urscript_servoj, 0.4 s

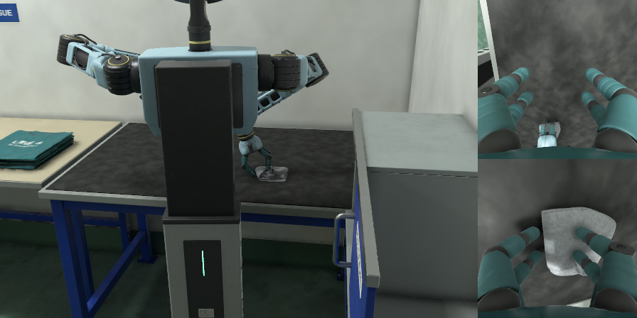R joints 83 28 -124 110 -113 78 -5, 357 -164 833, 3 -34 -94, 10 -94 34, 45, tips 19 -30 131, 19 31 131, -19 30 131, -19 -30 131. L joints 108 52 -117 124 -88 73 69, 387 175 996, 0 0 -100, 100 0 0, 69, tips 19 43 131, 19 -43 131, -19 -43 131, -19 43 131. Torso joints 769. Base. Camera -1339 -157 1562, 93 4 -38, 3 -100 -2
servoj([1.4468, 0.4868, -2.1583, 1.9143, -1.9746, 1.3607, -0.0937]) # right
rq_move(153) # right
set_thumb([0.019, -0.030, 0.131]) # right
set_index([0.019, 0.031, 0.131]) # right
set_middle([-0.019, 0.030, 0.131]) # right
set_ring([-0.019, -0.030, 0.131]) # right
servoj([1.8806, 0.9150, -2.0404, 2.1649, -1.5369, 1.2790, 1.2002]) # left
rq_move(97) # left
set_thumb([0.019, 0.043, 0.131]) # left
set_index([0.019, -0.043, 0.131]) # left
set_middle([-0.019, -0.043, 0.131]) # left
set_ring([-0.019, 0.043, 0.131]) # left
set_torso([0.769])
set_base([0.000, 0.000, 0.0000])

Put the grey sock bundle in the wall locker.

servoj([1.4390, 0.4849, -2.1616, 1.9076, -1.9829, 1.3525, -0.0923]) # right
rq_move(167) # right
set_thumb([0.019, -0.025, 0.131]) # right
set_index([0.019, 0.026, 0.131]) # right
set_middle([-0.019, 0.025, 0.131]) # right
set_ring([-0.019, -0.025, 0.131]) # right
rq_move(96) # left
set_thumb([0.019, 0.042, 0.131]) # left
set_base([0.000, 0.000, 0.0001])
